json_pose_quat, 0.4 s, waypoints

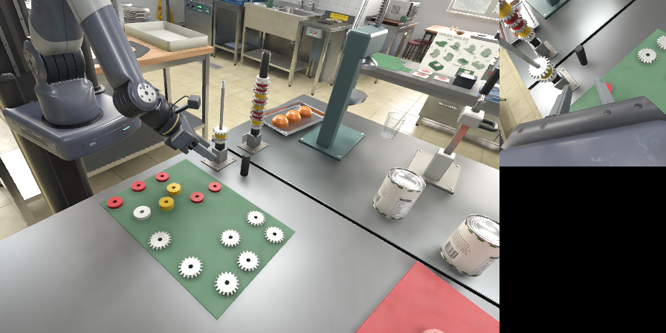R 515 69 97, 44 56 -71, 79 -61 0, 45. Base. Camera 859 -420 512, -32 73 -61, 87 48 11
{"arm": {"position": [0.515, 0.069, 0.097], "rotation": [0.167, -0.829, -0.407, -0.345], "gripper": 0.045}, "base": [0.000, 0.000, 0.000]}

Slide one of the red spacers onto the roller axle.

{"arm": {"position": [0.556, 0.045, 0.044]}}
